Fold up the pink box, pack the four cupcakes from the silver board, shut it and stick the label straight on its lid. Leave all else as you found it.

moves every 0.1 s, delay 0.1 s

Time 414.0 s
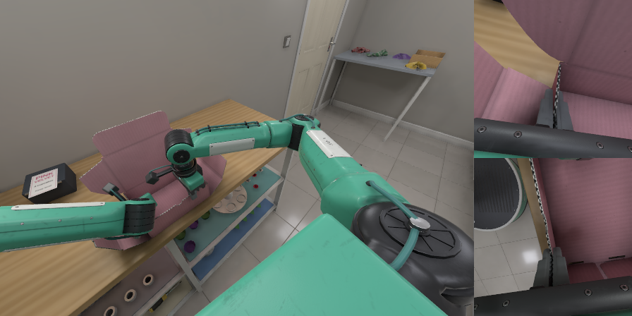C543 R465629341501600499431501573003e553580367 L411633335444563553569500573002e372552266 E466543

R498496502501502501522
R499487503501503501500
R503476506500507501527
R507468509499514500500
R511463515498522500500
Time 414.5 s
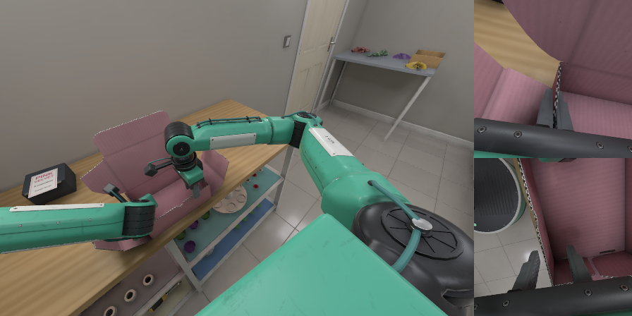C543 R465622343500600499437501578040e553578368 L413633335446563555571499571002e372552265 E466543

R514460521497530500500
R517461527496536500500
R518464531495539501500
R519470535495539501500e525486498
R520478539495538500500e525489497
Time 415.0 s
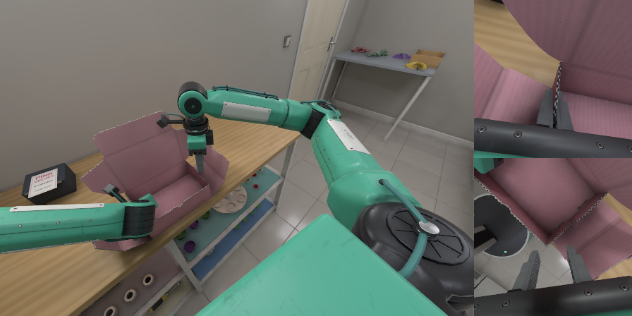C543 R473602357496600493493507600040e563570368 L413633335446563555571499571002e372552265 E466543

R520486544495537500500e524494496
R521493547495536500500e521496496
R521501548496533500500
R520508545496529501500
R516517538495523502500
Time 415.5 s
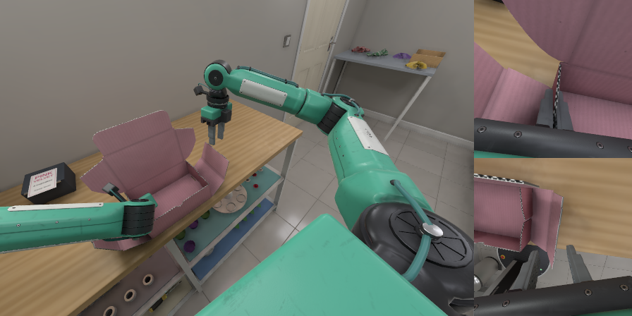C543 R485598381490599488555515582040e576566366 L413632335446563555571499571002e372552265 E466543

R512528529495517503500
R506537518495511504500
R500543507494505506500
R494545498492501508500
R489545491491500510500e502522495
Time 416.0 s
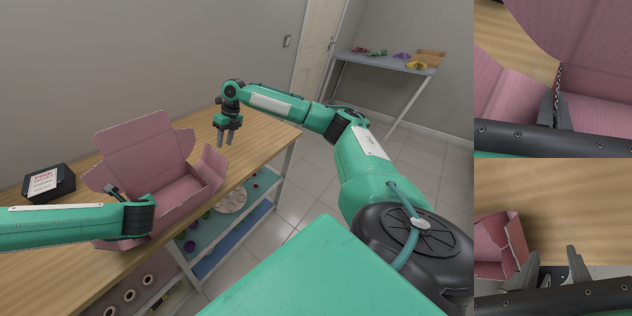C543 R489616392479596480570529565040e583573363 L412633335446563555571499571002e372552265 E466543

R483535484492500510500
R476519476493500508500
R473503474493500508500
R477492479492499509500
R483486483492499509507
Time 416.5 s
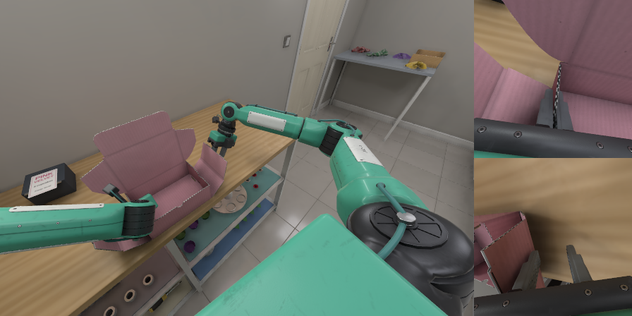C543 R478629383464587467564549559040e582583361 L413633335446563555571499571002e372552265 E466543

R485485484492500509500
R484485483491500509507
R484486483491500509500
R483489483493500507506e494506500
R482496481497500504500e490504502
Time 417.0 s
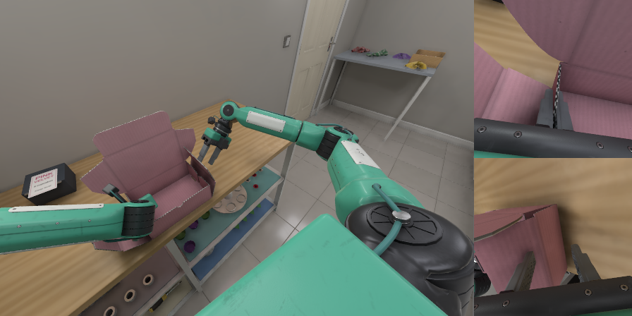C543 R470622375451574454554567550060e581587361 L413633335446563555571499571002e372552265 E466543

R481501481501500500500e487502503
R481505482504500496500e485501504
R483507484507500492496e480498506
R485507486510500489500e477493508
R487510490514500488491e476490508
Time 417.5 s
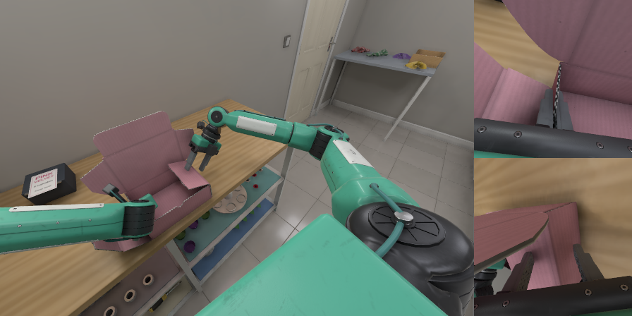C543 R460624367455579459558561554056e574588362 L412633335445564554570500571002e372552265 E466543

R489514494519501489500
R491517497521501490500
R493519499522502491500
R494521501521503492503
R495521502519503494500
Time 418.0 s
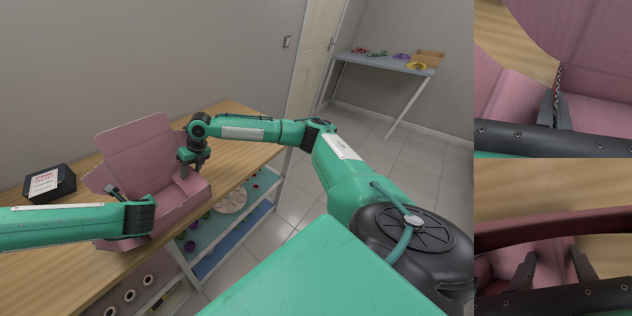C542 R457630366471595486568531567051e565583366 L412634334445565553570500572002e372553266 E466543

R498518504517503496495
R500514506515503498500
R502510507513502499490
R504506508510502499488
R504503506507502499490
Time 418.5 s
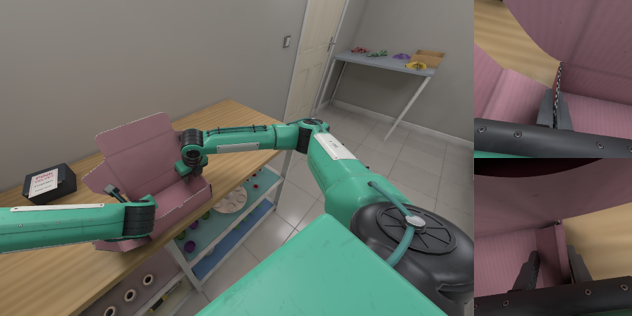C542 R456638369478596519572503569038e560583366 L413634334446564554570500571002e372552266 E466543

R505500505503501500487
R504500504501500500490
R502499502500500500491
R501499501500500500479
R500499500
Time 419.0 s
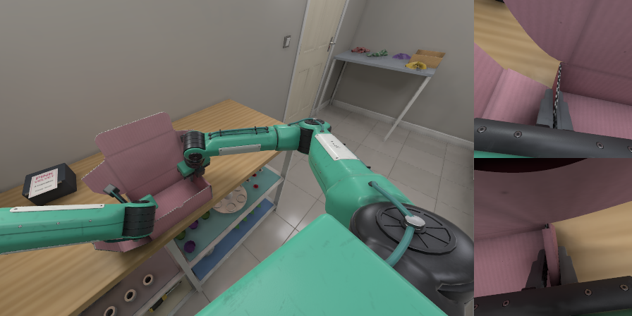C542 R459639371479595523573500568010e562583366 L413633334446564555571500571002e372552266 E466543

hold
hold
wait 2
R497501499504500504509 L497503501504500504509
R496503500508500508500e507504498
R496506501509499510500e510506497 L498504501503500503500
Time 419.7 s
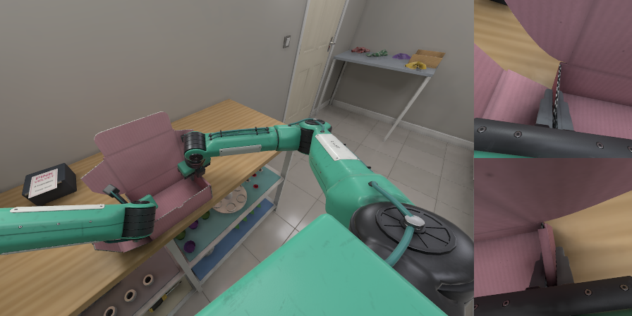C543 R458639372477594526574499568010e562583366 L412633335445562555571500571003e372552266 E466543

R497507500506499507500
R497509499503500504500
R498510499 L499503500502500502517
hold
hold
